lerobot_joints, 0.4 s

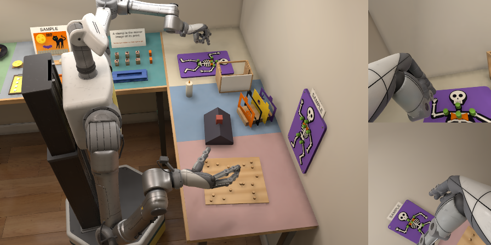R joints -9 26 54 144 -122 60 -93, 434 -403 295, 84 54 3, 54 -84 0, 104, tips 9 -10 133, 25 112 135, 7 113 135, -11 113 131. L joints 25 87 -29 101 -132 28 -115, 661 462 115, 47 -21 -86, -87 -28 -41, 0, tips 22 -47 87, 19 -51 134, 6 -47 81, -11 -43 71. Torso joints 633. Base. Camera 148 -1020 1233, 16 64 -75, 97 -25 0
{"right_j1.pos": -8.8, "right_j2.pos": 26.1, "right_j3.pos": 54.0, "right_j4.pos": 144.0, "right_j5.pos": -121.6, "right_j6.pos": 60.0, "right_j7.pos": -92.7, "right_grip.pos": 100, "right_thumb_x.pos": 8.8, "right_thumb_y.pos": -9.9, "right_thumb_z.pos": 133.1, "right_index_x.pos": 24.9, "right_index_y.pos": 112.2, "right_index_z.pos": 134.9, "right_middle_x.pos": 6.5, "right_middle_y.pos": 112.7, "right_middle_z.pos": 135.3, "right_ring_x.pos": -11.4, "right_ring_y.pos": 113.1, "right_ring_z.pos": 131.3, "left_j1.pos": 24.9, "left_j2.pos": 87.1, "left_j3.pos": -28.9, "left_j4.pos": 100.8, "left_j5.pos": -131.7, "left_j6.pos": 28.3, "left_j7.pos": -114.6, "left_grip.pos": 0, "left_thumb_x.pos": 22.4, "left_thumb_y.pos": -47.4, "left_thumb_z.pos": 86.7, "left_index_x.pos": 18.7, "left_index_y.pos": -50.6, "left_index_z.pos": 134.2, "left_middle_x.pos": 6.5, "left_middle_y.pos": -47.4, "left_middle_z.pos": 80.7, "left_ring_x.pos": -11.0, "left_ring_y.pos": -43.2, "left_ring_z.pos": 71.3, "t1.pos": 632.9, "forward.pos": 0.0, "left.pos": 0.0, "turn_left.pos": 0.0}

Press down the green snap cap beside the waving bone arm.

{"right_j1.pos": -8.8, "right_j2.pos": 26.1, "right_j3.pos": 54.0, "right_j4.pos": 143.9, "right_j5.pos": -121.6, "right_j6.pos": 60.0, "right_j7.pos": -92.7, "right_grip.pos": 100, "right_thumb_x.pos": 8.8, "right_thumb_y.pos": -9.9, "right_thumb_z.pos": 133.1, "right_index_x.pos": 24.9, "right_index_y.pos": 112.2, "right_index_z.pos": 134.9, "right_middle_x.pos": 6.5, "right_middle_y.pos": 112.7, "right_middle_z.pos": 135.4, "right_ring_x.pos": -11.4, "right_ring_y.pos": 113.1, "right_ring_z.pos": 131.4, "left_j1.pos": 15.3, "left_j2.pos": 93.2, "left_j3.pos": -18.1, "left_j4.pos": 107.1, "left_j5.pos": -132.2, "left_j6.pos": 32.8, "left_j7.pos": -93.5, "left_grip.pos": 0, "left_thumb_x.pos": 22.2, "left_thumb_y.pos": -47.5, "left_thumb_z.pos": 86.4, "left_index_x.pos": 18.1, "left_index_y.pos": -51.9, "left_index_z.pos": 134.9, "left_middle_x.pos": 6.5, "left_middle_y.pos": -47.0, "left_middle_z.pos": 80.9, "left_ring_x.pos": -11.0, "left_ring_y.pos": -42.9, "left_ring_z.pos": 71.8, "t1.pos": 633.0, "forward.pos": 0.0, "left.pos": 0.0, "turn_left.pos": 0.0}
